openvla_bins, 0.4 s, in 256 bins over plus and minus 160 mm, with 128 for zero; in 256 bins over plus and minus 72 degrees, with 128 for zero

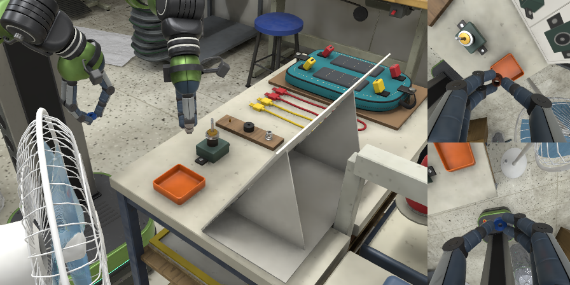R -252 -61 905, 1 81 59, -77 39 -51, 11, tips 0 -14 145, 12 13 146, -12 13 146. L -52 -39 900, 1 80 60, 12 59 -80, 5, tips 0 12 145, 12 -13 147, -12 -9 146. Base. Camera 647, -1 -81 -59

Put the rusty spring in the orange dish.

128 128 128 128 128 128 0 128 128 128 128 128 128 128 128 128 118 174 139 128 129 129 0 128 127 128 128 129 128 128 129 128 128 128 128
